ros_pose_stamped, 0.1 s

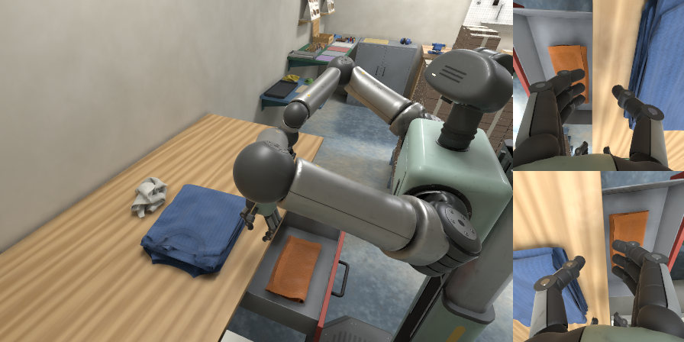R 475 -95 978, 1 -1 -100, -100 1 -1, 41, tips 0 -30 145, 23 29 146, 0 29 147, -23 29 147. L 473 106 977, 1 0 -100, 100 -2 1, 41, tips 0 30 145, 23 -29 146, 0 -29 147, -23 -29 147. Base. Camera 233 726 1635, 32 -77 -55, -91 -40 3
right_pose: {position: {x: 0.4754, y: -0.0949, z: 0.9776}, orientation: {x: -0.704, y: 0.711, z: -0.005, w: 0.000}}
right_gripper: {position: 0.0410}
right_thumb: {thumb_x: 0.0000, thumb_y: -0.0301, thumb_z: 0.1453}
right_index: {index_x: 0.0230, index_y: 0.0285, index_z: 0.1465}
right_middle: {middle_x: 0.0000, middle_y: 0.0286, middle_z: 0.1467}
right_ring: {ring_x: -0.0230, ring_y: 0.0287, ring_z: 0.1467}
left_pose: {position: {x: 0.4725, y: 0.1056, z: 0.9769}, orientation: {x: 0.716, y: 0.698, z: 0.002, w: 0.002}}
left_gripper: {position: 0.0412}
left_thumb: {thumb_x: 0.0000, thumb_y: 0.0303, thumb_z: 0.1448}
left_index: {index_x: 0.0230, index_y: -0.0286, index_z: 0.1465}
left_middle: {middle_x: 0.0000, middle_y: -0.0286, middle_z: 0.1466}
left_ring: {ring_x: -0.0230, ring_y: -0.0286, ring_z: 0.1468}
base: {forward: 0.0000, left: 0.0000, turn_left: 0.000}

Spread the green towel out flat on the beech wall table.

right_pose: {position: {x: 0.5159, y: -0.0949, z: 0.9817}, orientation: {x: -0.701, y: 0.714, z: 0.005, w: -0.012}}
right_gripper: {position: 0.0411}
right_thumb: {thumb_x: 0.0000, thumb_y: -0.0300, thumb_z: 0.1452}
right_index: {index_x: 0.0230, index_y: 0.0287, index_z: 0.1464}
right_middle: {middle_x: 0.0000, middle_y: 0.0288, middle_z: 0.1466}
right_ring: {ring_x: -0.0230, ring_y: 0.0288, ring_z: 0.1466}
left_pose: {position: {x: 0.5152, y: 0.1056, z: 0.9820}, orientation: {x: 0.716, y: 0.698, z: -0.007, w: -0.009}}
left_gripper: {position: 0.0419}
left_thumb: {thumb_x: 0.0000, thumb_y: 0.0310, thumb_z: 0.1447}
left_index: {index_x: 0.0230, index_y: -0.0287, index_z: 0.1464}
left_middle: {middle_x: 0.0000, middle_y: -0.0287, middle_z: 0.1465}
left_ring: {ring_x: -0.0230, ring_y: -0.0279, ring_z: 0.1467}
base: {forward: 0.0000, left: -0.0001, turn_left: 0.000}
